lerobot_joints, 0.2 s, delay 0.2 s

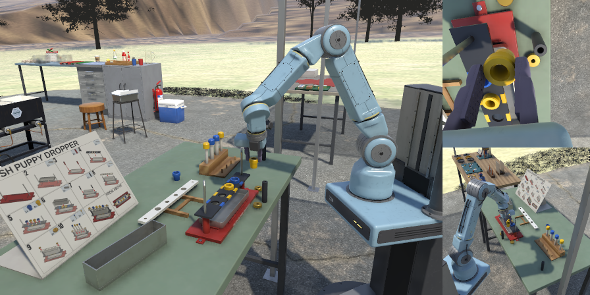R joints 18 22 19 114 -42 65 -61, 471 -65 161, -14 -23 -96, -86 52 0, 33. Torso joints 515. Camera 798 1012 596, -17 -93 -33, -98 19 -2
{"j1.pos": 17.6, "j2.pos": 22.3, "j3.pos": 18.6, "j4.pos": 114.1, "j5.pos": -42.1, "j6.pos": 65.2, "j7.pos": -60.6, "grip.pos": 45, "t1.pos": 514.8}

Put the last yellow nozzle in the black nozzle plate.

{"j1.pos": 9.4, "j2.pos": 31.0, "j3.pos": 21.2, "j4.pos": 101.5, "j5.pos": -48.1, "j6.pos": 70.0, "j7.pos": -67.2, "grip.pos": 32, "t1.pos": 514.8}
